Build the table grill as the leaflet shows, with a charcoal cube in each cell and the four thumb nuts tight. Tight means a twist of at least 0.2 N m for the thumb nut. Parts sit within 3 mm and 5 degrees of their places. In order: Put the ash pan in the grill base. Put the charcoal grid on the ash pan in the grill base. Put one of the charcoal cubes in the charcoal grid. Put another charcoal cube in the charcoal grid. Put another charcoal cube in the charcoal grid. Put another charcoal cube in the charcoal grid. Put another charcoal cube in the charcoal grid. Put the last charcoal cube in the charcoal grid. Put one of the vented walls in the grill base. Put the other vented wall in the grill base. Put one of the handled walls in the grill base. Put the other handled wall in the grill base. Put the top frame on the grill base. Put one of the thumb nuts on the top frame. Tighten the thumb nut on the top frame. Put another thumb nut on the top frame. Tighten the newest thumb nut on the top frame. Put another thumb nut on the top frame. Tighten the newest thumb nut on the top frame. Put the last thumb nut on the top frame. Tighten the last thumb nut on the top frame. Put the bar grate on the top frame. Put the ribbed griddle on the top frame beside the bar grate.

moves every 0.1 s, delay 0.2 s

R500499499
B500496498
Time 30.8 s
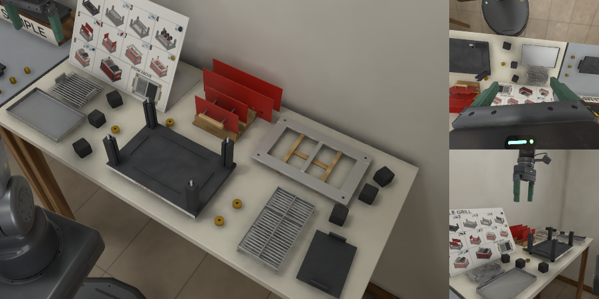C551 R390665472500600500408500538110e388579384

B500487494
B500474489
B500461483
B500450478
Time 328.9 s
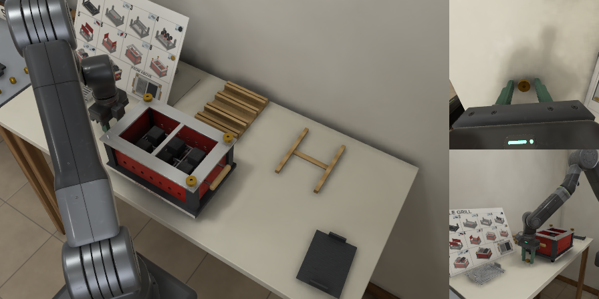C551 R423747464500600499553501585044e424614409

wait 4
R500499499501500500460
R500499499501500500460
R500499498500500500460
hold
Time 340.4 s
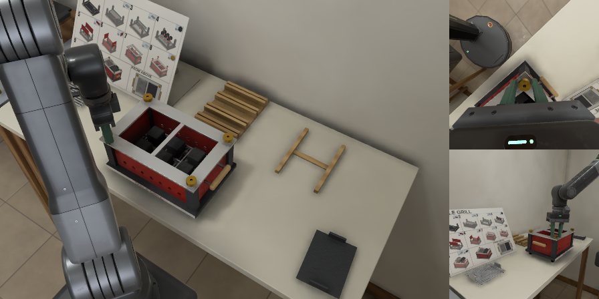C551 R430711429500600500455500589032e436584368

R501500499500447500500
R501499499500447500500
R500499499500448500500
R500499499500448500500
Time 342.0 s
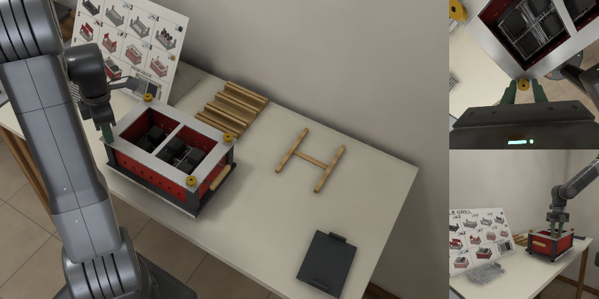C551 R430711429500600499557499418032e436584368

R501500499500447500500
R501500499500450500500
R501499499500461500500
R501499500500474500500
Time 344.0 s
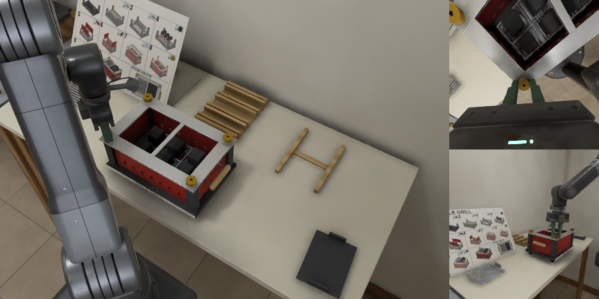C551 R430711430500600500516500401025e436584368

R502500498500553500500
R501500498500553500500
R501500497499553500500
R501500497499553500500
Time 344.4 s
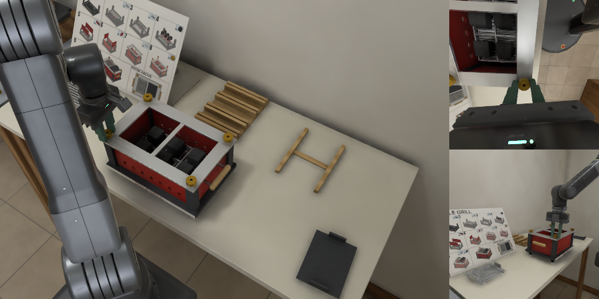C551 R430711430500600500440500420025e436584368

R501500497499553500500
R501500497499553500500
R501500497500553500500
R501500497500553500500
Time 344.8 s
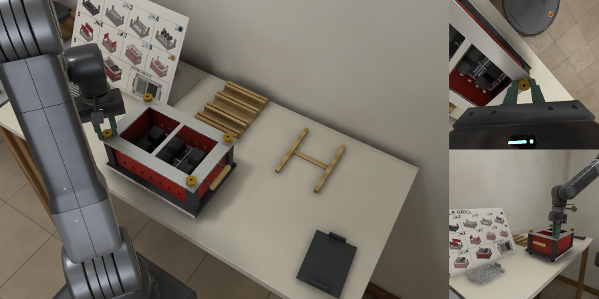C551 R430711430500600500401500487025e436584368

R501500497499553500500
R500500497499553501500
R500500497500554501500
R500500497500554500500
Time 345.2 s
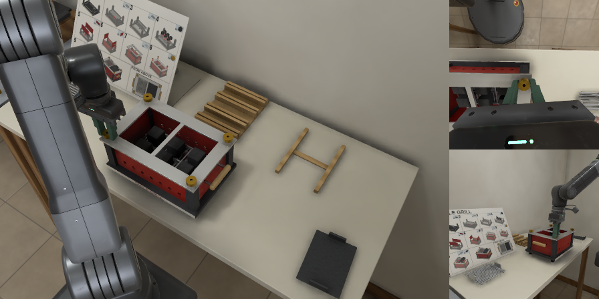C551 R430711430500600501416500554025e436584368

R500500498500553500500
R500500498500553500500
R500500498500553500500
R500500498500553501500
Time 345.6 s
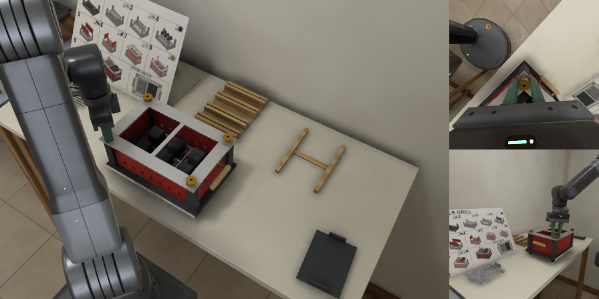C551 R431711430500600501490499599025e436584368

R500500498500553501500
R500500498500551500500
R500500498500540500500
R500500499500526500500
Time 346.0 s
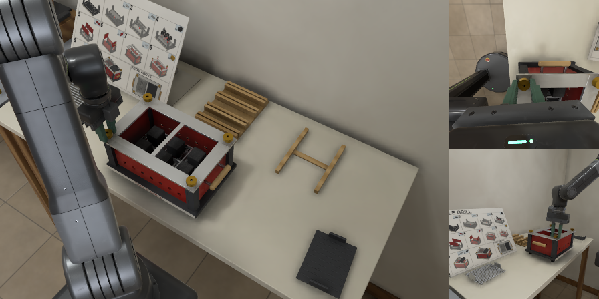C551 R430711429500600501564500577025e436584368

R500500499500513500500
hold
hold
R500500499500491500510
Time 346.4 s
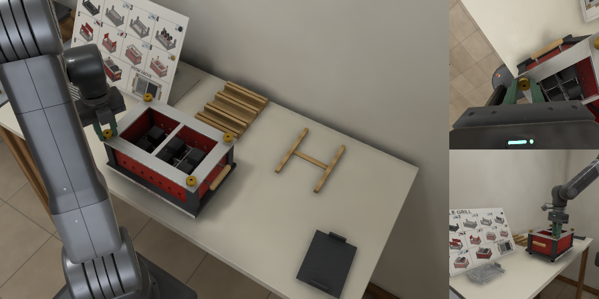C551 R430711429500600500586499552025e436584368

R500500499500480500508
R500500499500466500500
R501499499500454500500
R501499499500448500500
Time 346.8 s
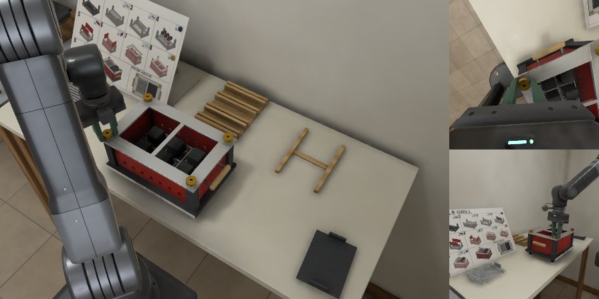C551 R430712429500600500573499568035e436584368

R501499499500447500500
R500500499500447500500
R500500499500447500500
R501499499500447500500
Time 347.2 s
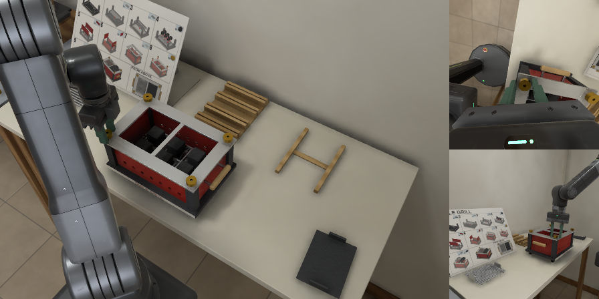C551 R430711429500600500505499600033e436584368

R501499499500447500500
R501499499500447500500
R500500499500447500500
R501500500500447500500
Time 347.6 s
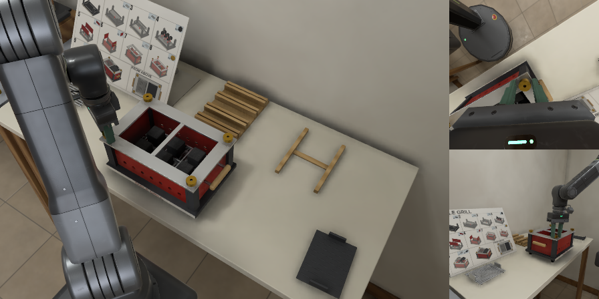C551 R430711429500600501432500573033e436584367

R501500500500447500500
R501499499500447500500
R500499499500447500500
R500499499500447500500
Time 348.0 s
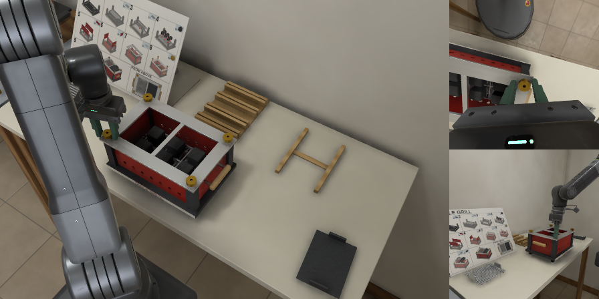C551 R430712429500600500401500513033e436584368

R501500499500447500500
R501500499500446500500
R501500499500446500500
R501499499500447500500
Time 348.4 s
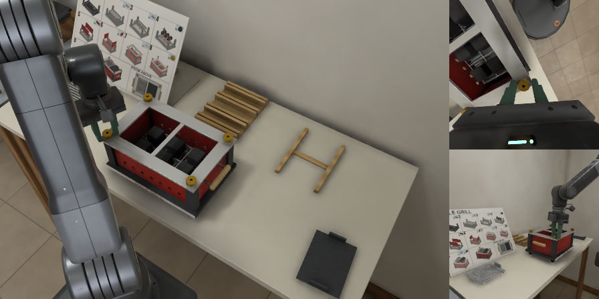C551 R430711429499600500422499438033e436584368

R501499499500447500500
R500499499501447500500
R500500499501447500500
R501500499500447500500
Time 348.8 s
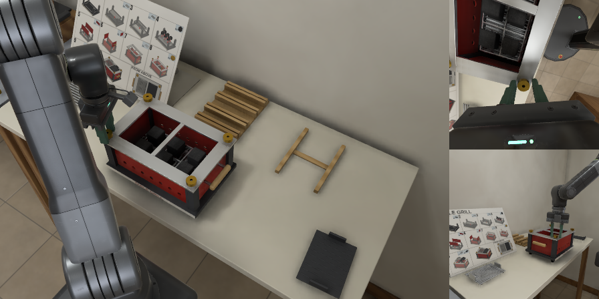C551 R430711429500600499501499400033e436584368

R501499499500447500500
R501499500500447500500
R501499499500447500500
R500500499500447500500
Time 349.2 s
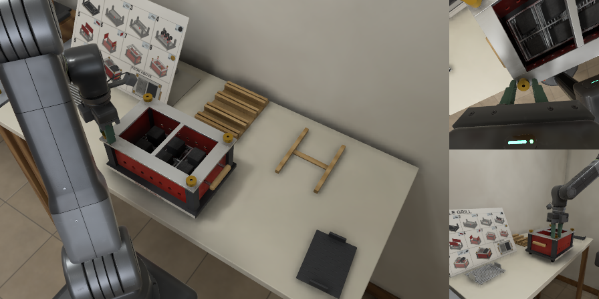C551 R430711429500600500572500431033e436584368

R500500499500449500500
R501500499500460500500
R501499499500474500500
R501499499500487501500
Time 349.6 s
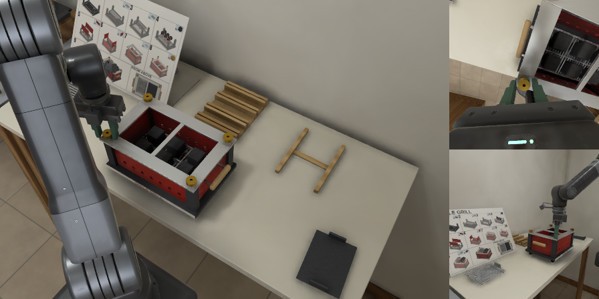C551 R430712429501600500600499492033e436584368

hold
hold
hold
R500499499501509500467
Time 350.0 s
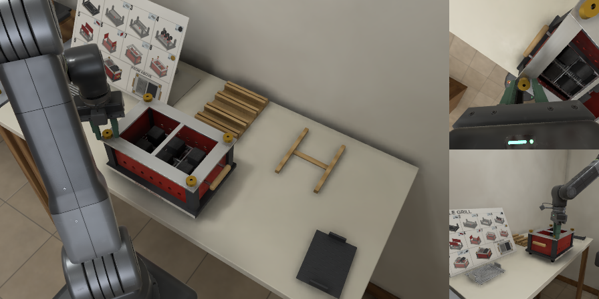C551 R430712429500600500599500517033e436584368

R500499499500520500500
R501500499500534500500
R501500500500546500500
R501500499500552500500
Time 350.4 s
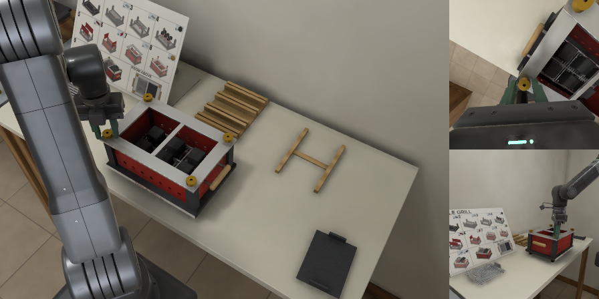C551 R430711429500600500600500496033e436584368

R501500499500553500500
R501500499500553500500
R501500499500553500500
R501500499500553500500
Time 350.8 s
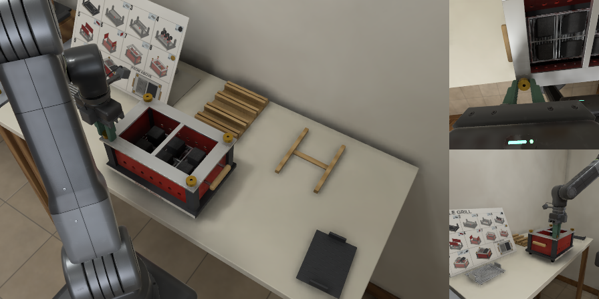C551 R430712429500600500569500428025e436584368

R502500498500553500500
R502500498500553500500
R502500498499554500500
R502500498499554500500
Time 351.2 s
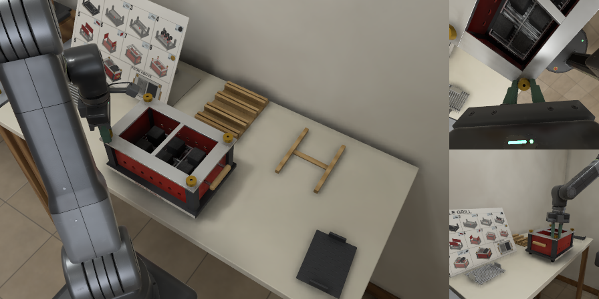C551 R430712430500600500496500400025e436584368

R502500498499553500500
R501500497499553500500
R501500497499553500500
R501500497499553500500
